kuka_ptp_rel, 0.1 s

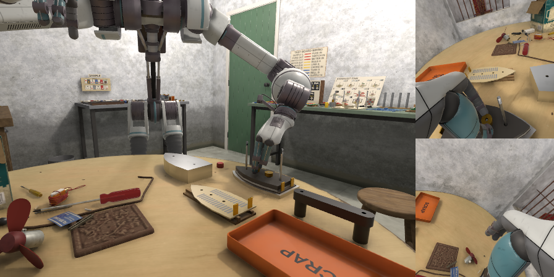R joints 81 58 -51 131 -127 93 -120, 613 -212 423, 0 0 -100, 100 0 0, 119, tips 21 -14 152, 30 130 154, 6 130 155. L joints 36 57 -38 102 78 -48 -13, 583 276 52, -17 -20 -96, -78 62 2, 8, tips 21 -38 153, 24 -77 155, 9 -55 82. Torso joints 502. Base. Camera 1236 -54 291, -95 25 -21, 25 97 0

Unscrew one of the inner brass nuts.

L: PTP_REL {A1 -2.54, A2 0.00, A3 1.61, A4 2.31, A5 -8.25, A6 0.96, A7 11.55}
L: GRIP(0.0)
